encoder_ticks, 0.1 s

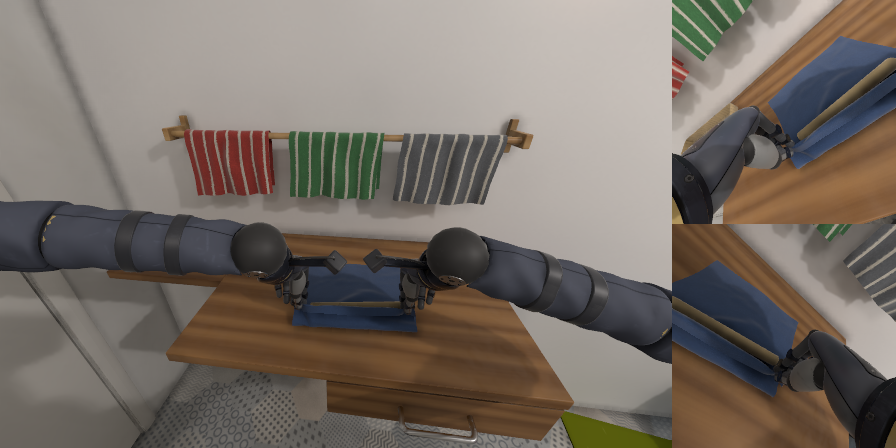R joints 87 39 -76 118 57 -91 73, 521 -103 848, 0 0 -100, 100 4 0, 0, tips 15 40 125, 21 50 126, 5 49 126, -13 47 122, -27 49 109. L joints 116 40 -111 120 -111 70 -96, 513 117 847, 0 0 -100, -100 3 0, 0, tips 15 -41 125, 22 -52 126, 3 -47 124, -13 -47 121, -27 -49 109. Torso joints 491. Base. Head 5 28. Camera 141 8 1230, 88 8 -47, 9 -100 0
3036,2490,1179,3386,2702,1011,2875,0,15,40,125,21,50,126,5,49,126,-13,47,122,-27,49,109,3373,2503,789,3412,780,2844,953,0,15,-41,125,22,-52,126,3,-47,124,-13,-47,121,-27,-49,109,491,0,0,2048,2105,2367

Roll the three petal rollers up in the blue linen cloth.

3035,2485,1180,3363,2700,1023,2855,0,18,65,115,20,36,120,4,42,122,-13,48,122,-27,49,109,3369,2498,790,3392,783,2839,940,0,19,-77,105,18,-29,115,5,-40,120,-12,-47,122,-27,-49,109,491,0,0,2048,2105,2367
